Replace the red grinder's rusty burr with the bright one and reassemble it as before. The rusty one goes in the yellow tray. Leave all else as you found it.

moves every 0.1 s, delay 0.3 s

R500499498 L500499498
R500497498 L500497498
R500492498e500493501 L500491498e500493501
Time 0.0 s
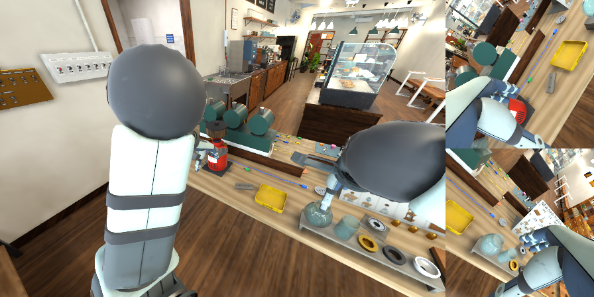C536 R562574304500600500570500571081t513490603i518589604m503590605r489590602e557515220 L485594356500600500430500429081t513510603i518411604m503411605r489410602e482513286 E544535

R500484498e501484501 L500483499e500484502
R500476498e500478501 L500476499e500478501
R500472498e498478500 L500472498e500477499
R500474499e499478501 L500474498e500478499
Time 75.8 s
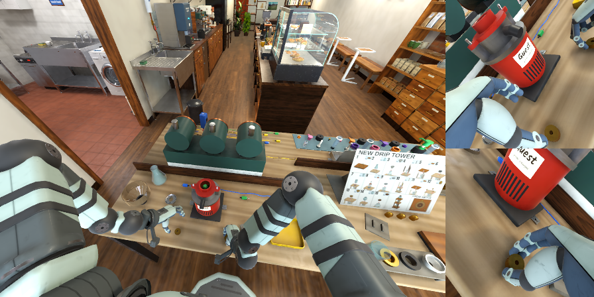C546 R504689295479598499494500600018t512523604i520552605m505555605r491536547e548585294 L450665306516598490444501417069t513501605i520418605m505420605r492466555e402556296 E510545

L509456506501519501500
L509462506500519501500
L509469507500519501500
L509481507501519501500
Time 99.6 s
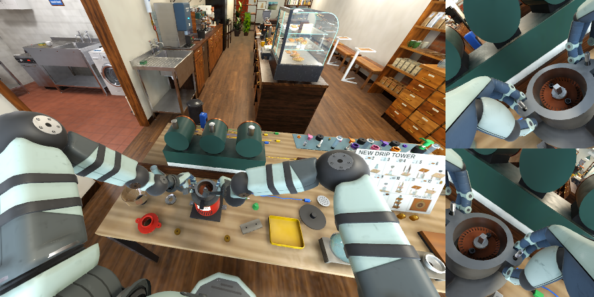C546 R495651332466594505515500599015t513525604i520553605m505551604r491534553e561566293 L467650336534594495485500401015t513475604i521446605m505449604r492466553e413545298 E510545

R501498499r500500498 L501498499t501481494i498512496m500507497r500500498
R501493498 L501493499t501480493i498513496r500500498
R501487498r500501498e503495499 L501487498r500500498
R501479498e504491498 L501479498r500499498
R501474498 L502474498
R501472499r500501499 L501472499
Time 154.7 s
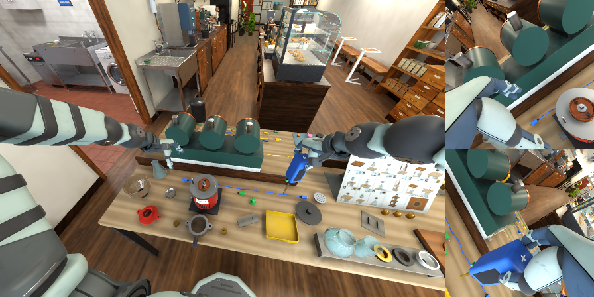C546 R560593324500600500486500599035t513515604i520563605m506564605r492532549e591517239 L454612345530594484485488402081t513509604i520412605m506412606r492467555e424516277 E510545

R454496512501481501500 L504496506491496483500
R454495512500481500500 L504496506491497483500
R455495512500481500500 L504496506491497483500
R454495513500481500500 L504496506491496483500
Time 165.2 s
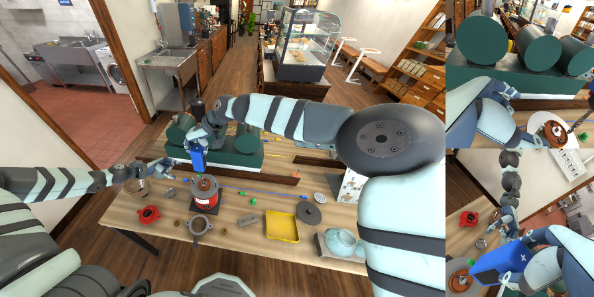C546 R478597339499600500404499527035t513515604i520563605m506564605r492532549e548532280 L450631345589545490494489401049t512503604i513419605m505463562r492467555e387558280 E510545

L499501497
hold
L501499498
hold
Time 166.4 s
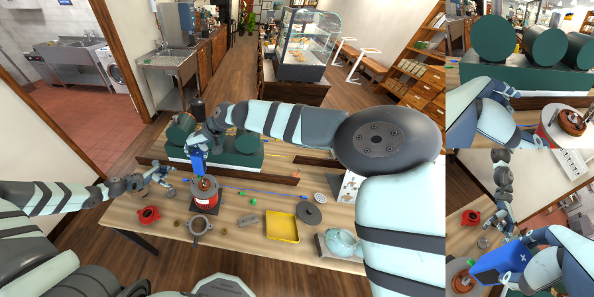C546 R478601339499600500404499527035t513515604i520563605m506564605r492532549e548533280 L445638342587550499499500400049t512503604i513419605m505463562r492467555e384563277 E510545

hold
hold
R502505499
hold
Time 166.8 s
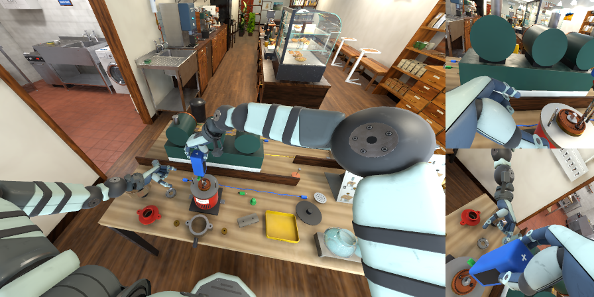C546 R478603339499600501404499527035t513516604i520563605m506564605r492532549e548534282 L445637342587550499499500400049t512503604i513419605m505463562r492467555e384563278 E510545

hold
hold
hold
hold
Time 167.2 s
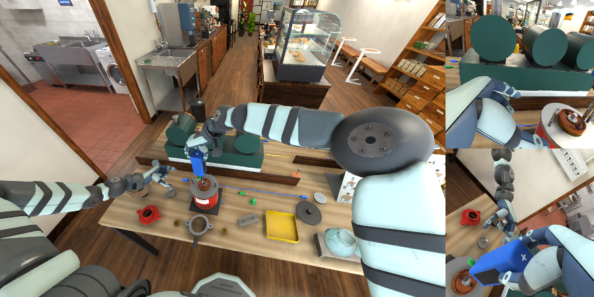C546 R478603339499600501404499527035t513516604i520564605m506564605r492532549e547534281 L445638342587550499499500400049t512503604i513419605m505463562r492467555e384563278 E510545

R501505498
hold
R502505498
R502505498
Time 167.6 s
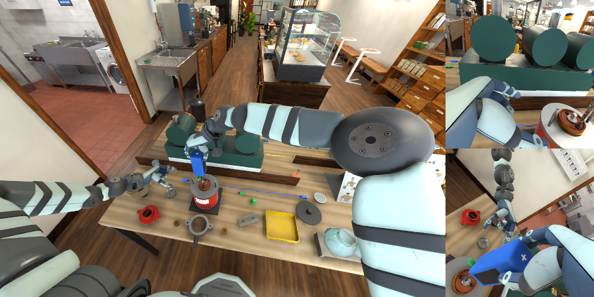C546 R478603339499600501404499527035t513516604i520564605m506564605r492532549e547534282 L445637342587550499499500400049t512503604i513419605m505463562r492467555e384563278 E510545

hold
hold
R502505498
hold
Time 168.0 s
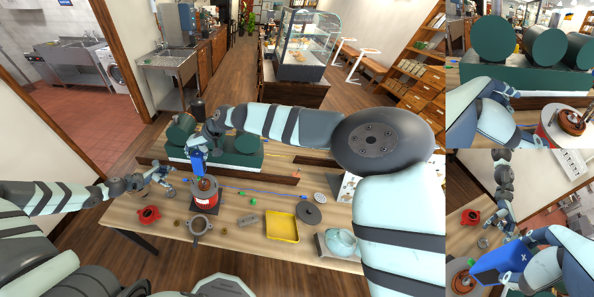C546 R478603339499600501404499527035t513516604i520564605m506564605r492532549e547534281 L445637342587550499499500400049t512503604i513419605m505463562r492467555e384563278 E510545

hold
hold
R502505498
hold
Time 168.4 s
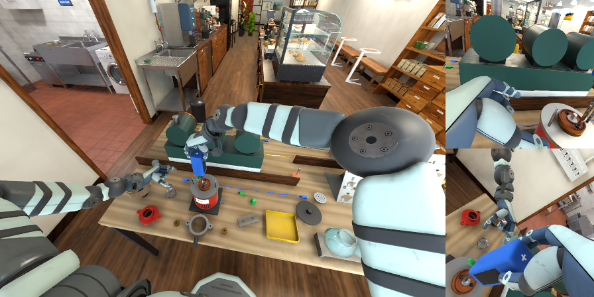C546 R478602339499600501404499527035t513516604i520564605m506564605r492532549e547534281 L445637342587550499499500400049t512503604i513419605m505463562r492467555e384563278 E510545

hold
R501505498
hold
hold
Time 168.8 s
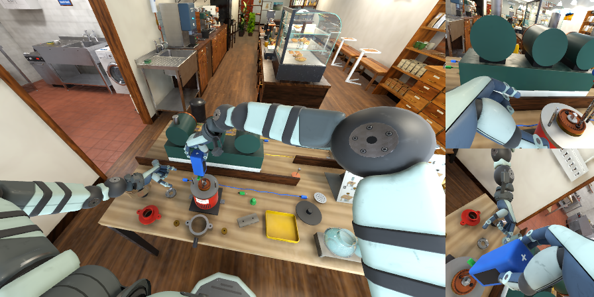C546 R478602339499600501404499527035t513516604i520564605m506564605r492532549e548534281 L445637342587550499499500400049t512503604i513419605m505463562r492467555e384563278 E510545

R502505498
hold
hold
hold
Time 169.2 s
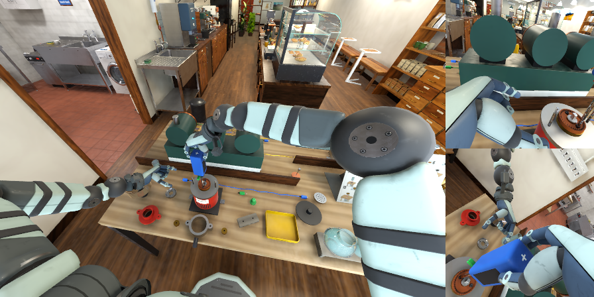C546 R478602339499600501404499527035t513516604i520564605m506564605r492532549e547534281 L445637342587550499499500400049t512503604i513419605m505463562r492467555e384563278 E510545

hold
R502505498
hold
hold
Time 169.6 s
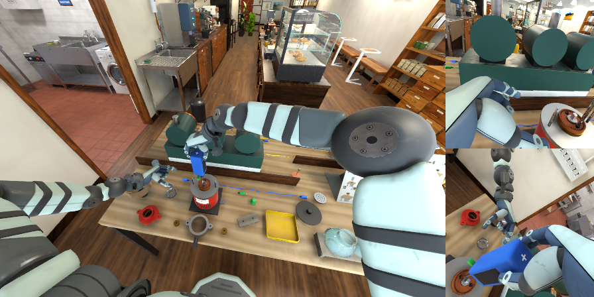C546 R478602339499600501404499527035t513516604i520564605m506564605r492532549e547534281 L445637342587550499499500400049t512503604i513419605m505463562r492467555e384563278 E510545

hold
hold
hold
R501505498
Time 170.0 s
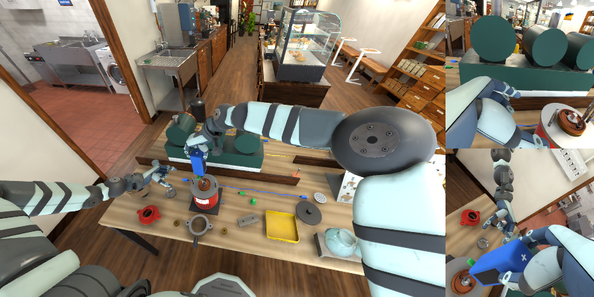C546 R478602339499600501404499527035t513516604i520564605m506564605r492532549e547534281 L445637342587550499499500400049t512503604i513419605m505463562r492467555e384563278 E510545

hold
hold
hold
hold
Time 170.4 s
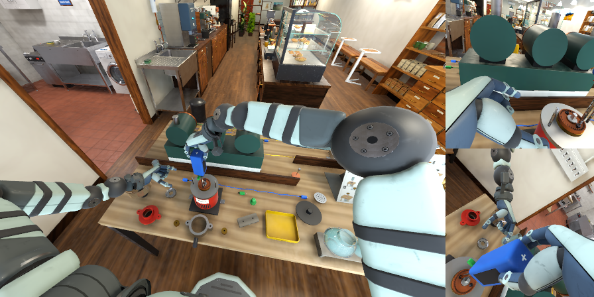C546 R478602339499600501404499527035t513516604i520564605m506564605r492532549e547534281 L445637342587550499499500400049t512503604i513419605m505463562r492467555e384563278 E510545

hold
R502504498
R502501498
R502498498
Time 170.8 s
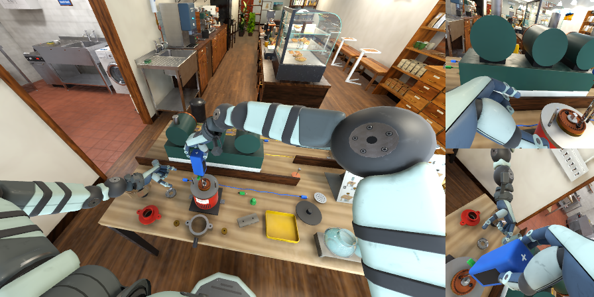C546 R478602339499600501404499527035t513516604i520564605m506564605r492532549e547534281 L445637342587550499499500400049t512503604i513419605m505463562r492467555e384563278 E510545

R501492498
R501486499
R503481505 L501498498501500500500
R504482512
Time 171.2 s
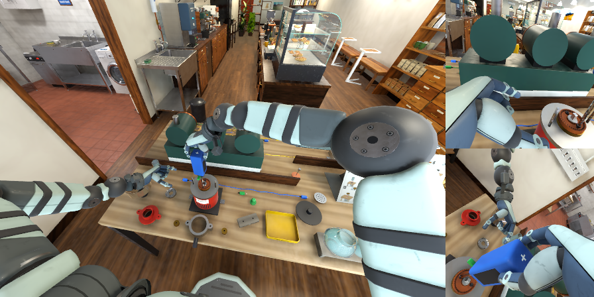C546 R478602339499600500404499527035t513515604i520564605m506564605r492532549e547534281 L445637342587550499499500400049t512503604i513419605m505463562r492467555e384563277 E510545

R504493518
R504506519501500500500
R503512513
R502510504
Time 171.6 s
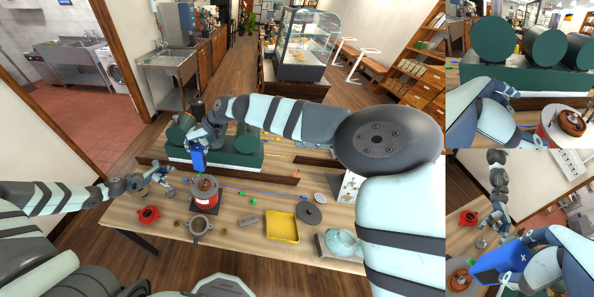C546 R479596342499600500404499527035t513515604i520564605m506564605r492532549e547533280 L445637342587550499499500400049t512503604i513419605m505463562r492467555e384563277 E510545

hold
hold
R502498497
hold
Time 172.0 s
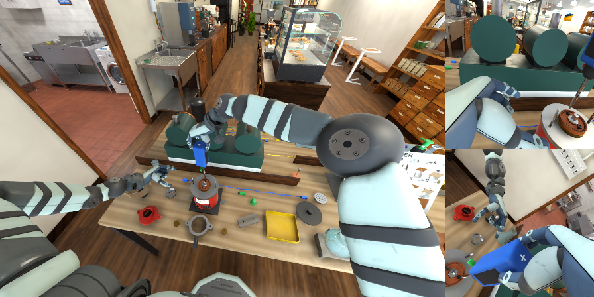C546 R480600347500600501404499527036t513515604i520564605m506564605r492532549e545538283 L445638342587550499499500400049t512503604i513419605m505463562r492467555e384563276 E510545

R501499499
hold
hold
hold
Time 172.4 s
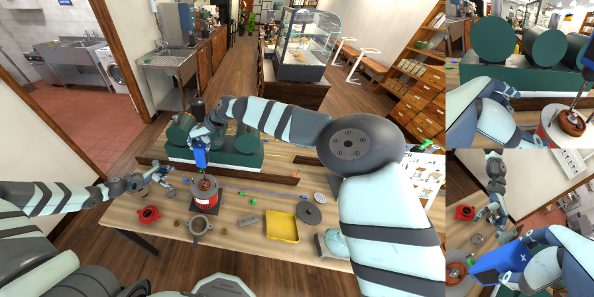C546 R480600347500600501404499527036t513515604i520564605m506564605r492532549e545538283 L445637342587550499499500400049t512503604i513419605m505463562r492467555e384563277 E510545

hold
R501501498
R501505498
R501508498
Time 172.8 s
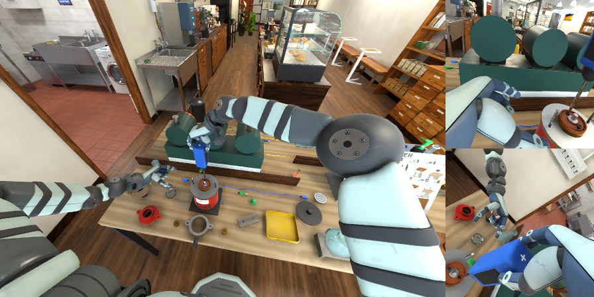C546 R480600347500600501404499527036t513515604i520564605m506564605r492532549e545538283 L445637342587550499499500400049t512503604i513419605m505463562r492467555e384563277 E510545

R501507498
R501506498
R502507498
R502506498
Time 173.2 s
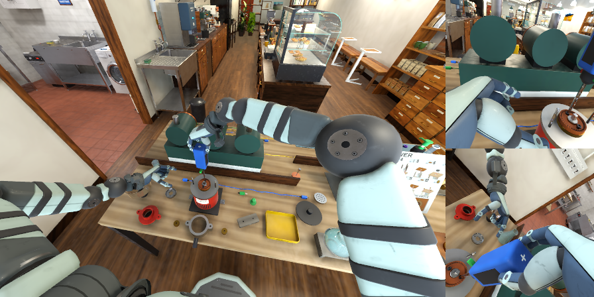C546 R480602347500600501404499527035t513515604i520564605m506564605r492532549e545538284 L445637342587550499499500400049t512503604i513419605m505463562r492467555e384563277 E510545

hold
hold
hold
R501505498
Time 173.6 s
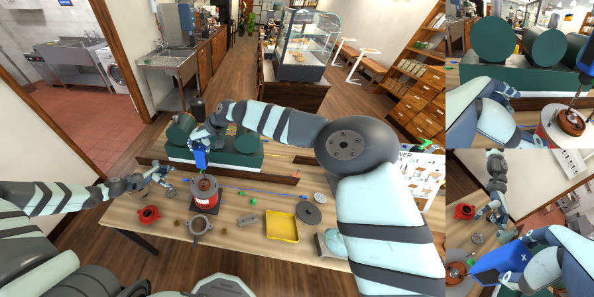C546 R480603348499600502404499527035t513516604i520564605m506564605r492532549e545539285 L445637342587550499499500400049t512503604i513419605m505463562r492467555e384563278 E510545

hold
hold
hold
hold
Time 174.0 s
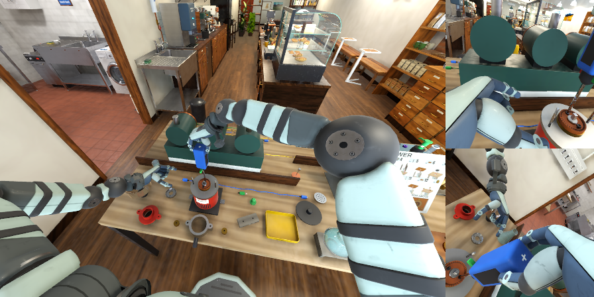C546 R480603348499600502404499527035t513516604i520564605m506564605r492532549e545539284 L445637342587550499499500400049t512503604i513419605m505463562r492467555e384563278 E510545

hold
hold
R502505498
hold
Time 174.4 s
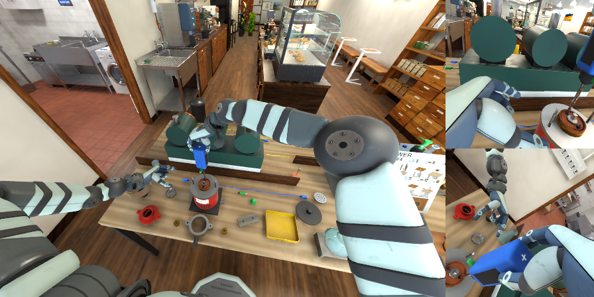C546 R480603348499600502404499527035t513516604i520564605m506564605r492532549e545539284 L445637342587550499499500400049t512503604i513419605m505463562r492467555e384563278 E510545

hold
hold
hold
hold
